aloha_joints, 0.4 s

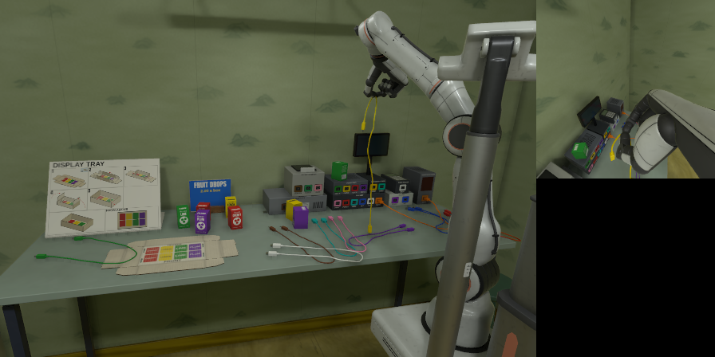R joints -23 2 53 -90 125 56, 568 24 1352, 56 5 -83, 10 -99 0, 0, tips 25 56 155, 26 74 157, 10 64 89, -14 61 79, -31 59 72. Torso joints 344. Base. Camera -563 670 1391, 94 -21 -27, -21 -98 1
[-0.397, 0.029, 0.922, -1.565, 2.175, 0.973, 0.00, 0.025, 0.056, 0.155, 0.026, 0.074, 0.157, 0.010, 0.064, 0.089, -0.014, 0.061, 0.079, -0.031, 0.059, 0.072, 0.344, 0.000, 0.000, 0.000]

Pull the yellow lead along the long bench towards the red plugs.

[-0.398, 0.010, 0.872, -1.588, 2.242, 0.851, 0.00, 0.025, 0.062, 0.152, 0.027, 0.068, 0.153, 0.010, 0.065, 0.088, -0.014, 0.062, 0.079, -0.031, 0.059, 0.072, 0.344, 0.000, 0.000, 0.000]
